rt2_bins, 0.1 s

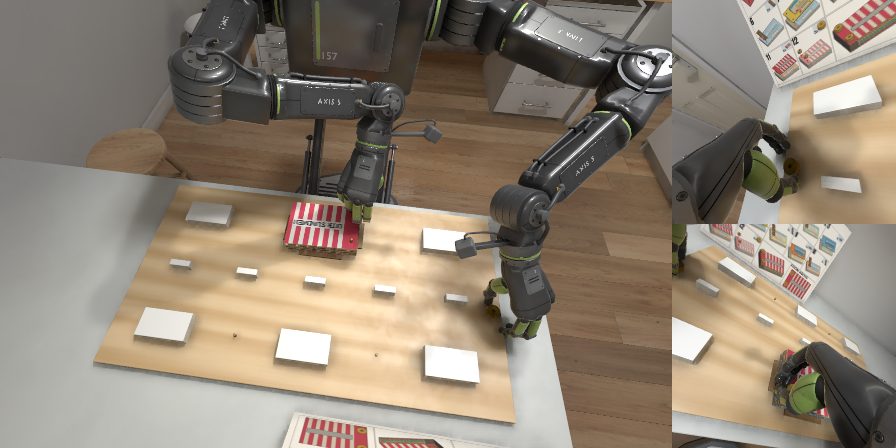R 370 74 57, -1 1 -100, 98 -20 -1, 0, tips 16 42 122, 23 56 124, 7 57 124, -10 42 57, -22 41 52. L 540 341 26, 0 -1 -100, -86 -50 1, 40, tips 15 -19 124, 24 -74 125, 6 -74 125, -10 -40 66, -22 -39 60. Base. Camera 777 59 636, -54 -6 -84, -14 99 2

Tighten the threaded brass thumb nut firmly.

0 128 133 130 133 128 142 228 128 128 128 128 128 128 128 128 128 128 128 128 128 128 128 128 127 128 128 128 128 149 128 128 128 128 128 128 128 128 128 128 128 128 128 128 128 128 128 128
